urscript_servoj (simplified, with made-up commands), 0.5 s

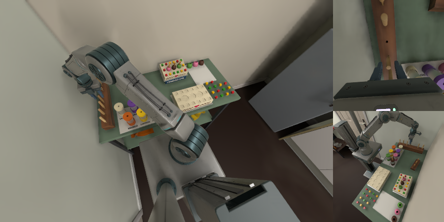R joints -36 50 5 71 -4 59 42, 556 395 130, 0 0 -100, -2 -100 0, 34. Torso joints 540. Base. Camera -15 128 733, 45 -17 -88, -35 -94 0
servoj([-0.6264, 0.8780, 0.0820, 1.2457, -0.0748, 1.0239, 0.7403])
rq_move(177)
set_torso([0.540])
set_base([0.000, 0.000, 0.0000])

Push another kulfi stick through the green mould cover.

servoj([-0.6270, 0.9004, 0.0802, 1.2531, -0.0759, 0.9934, 0.7411])
